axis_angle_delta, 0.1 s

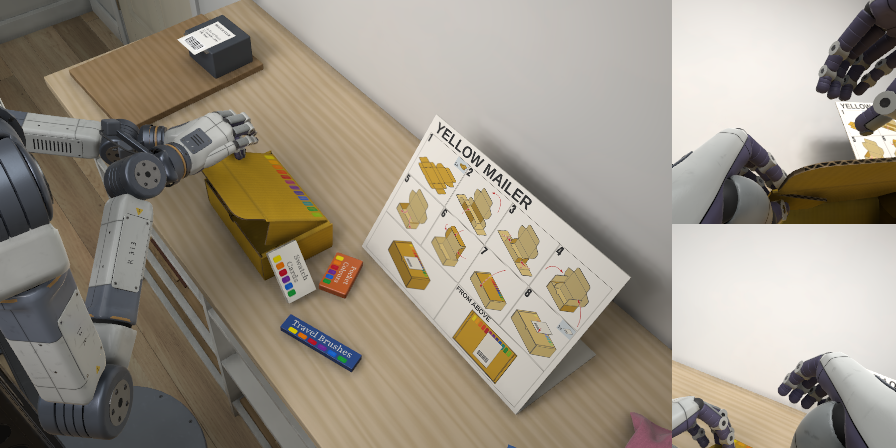R 443 17 1085, 54 35 -77, 83 -4 56, 55, tips 15 12 124, 21 82 126, 4 82 125, -13 83 122, -27 85 109. L 481 64 987, 47 -73 -49, -77 -7 -64, 0, tips 4 -40 122, 18 -51 123, 6 -55 125, -12 -60 122, -27 -52 110. Base. Camera 72 -798 1907, 38 51 -77, 80 -60 0

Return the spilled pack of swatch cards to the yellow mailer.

right position: 0.1 0.0 0.0; gripper: 5.5; thumb: 0.0 0.0 0.0; index: 0.0 -0.1 0.0; middle: 0.0 0.0 0.0; ring: 0.0 0.0 0.0
left position: 0.1 0.1 -0.3; rotation: 0.57 0.79 0.22 0.5; thumb: 1.4 -3.5 -1.8; index: 0.2 1.5 -0.7; middle: -0.1 1.2 -0.6; ring: 0.1 0.8 -0.3; little: 0.0 0.0 0.0
base: 0.0 0.0 0.0
